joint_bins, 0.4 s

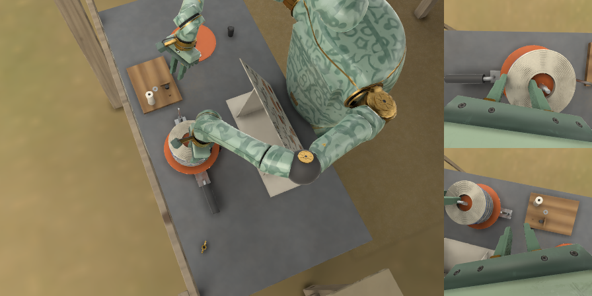R joints 110 40 -86 101 -123 98 6, 560 -156 223, 33 14 -93, 42 -91 1, 25. L joints 112 22 -109 82 -110 80 25, 603 97 128, 26 -7 -96, -23 -97 1, 46. Torso joints 292. Base. Camera 693 518 1276, -15 -33 -93, -93 38 2

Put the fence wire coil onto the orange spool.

128 128 128 128 128 128 128 59 127 125 128 124 129 128 127 84 128 128 128 128
